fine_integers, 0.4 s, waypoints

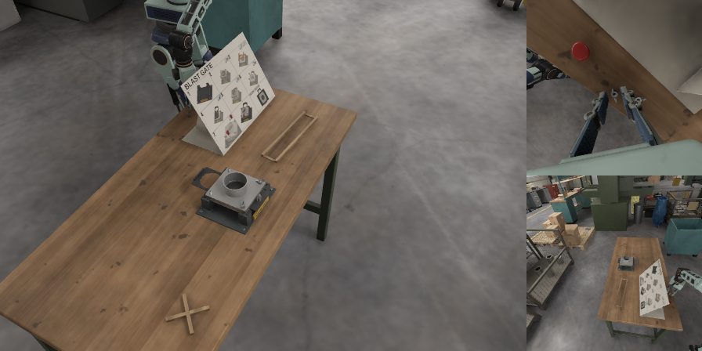R 312 -494 31, 1 -1 -100, 75 -66 1, 30. Base. Camera 1157 -1770 1140, -26 64 -72, 93 37 -1
31217,-49421,3113,28563,12866,102,3021,0,0,0

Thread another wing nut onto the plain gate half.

31203,-49413,3081,28555,12852,95,0,22,14,0
